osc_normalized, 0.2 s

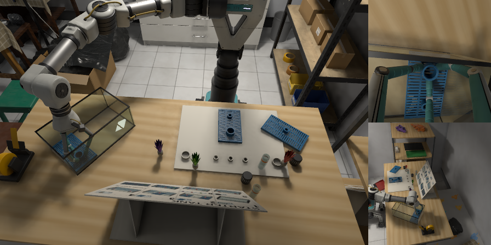R 715 -551 33, 22 0 -97, 58 -80 13, 29, tips 0 -20 199, 18 11 199, -18 10 199. Base. Camera 1099 -83 795, -61 -10 -79, -14 99 -2

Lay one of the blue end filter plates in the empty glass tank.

[0.000, 0.000, 0.000, 0.000, 0.000, 0.000, 0.82, 0.000, -0.113, 0.037, 0.149, 0.089, 0.063, -0.161, 0.087, 0.075, 0.000, 0.000, 0.000]
